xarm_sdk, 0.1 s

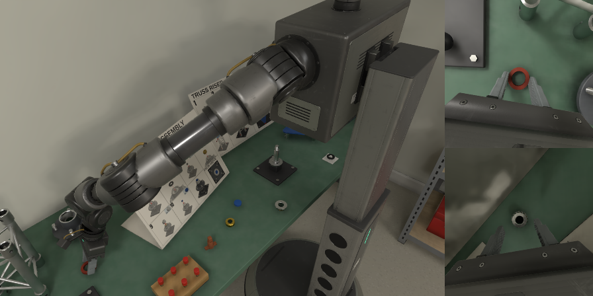R 592 -459 54, 24 -17 -95, -59 -81 0, 62. L 405 703 18, 7 36 -93, 98 -21 0, 42. Base. Camera -293 783 885, 56 -55 -62, -73 -69 -4
right.set_servo_cartesian([591.8, -459.5, 54.0, -179.9, -17.4, -36.0])
right.set_gripper_position(478)
left.set_servo_cartesian([405.1, 702.9, 17.5, -179.8, -21.7, 77.9])
left.set_gripper_position(328)
base.move(0.0, 0.0, 0.0)

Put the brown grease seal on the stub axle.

right.set_servo_cartesian([592.1, -459.1, 54.1, -179.9, -17.4, -36.0])
left.set_servo_cartesian([399.6, 700.5, 31.3, -179.7, -21.7, 75.7])
left.set_gripper_position(322)
base.move(0.1, 0.0, 0.0)
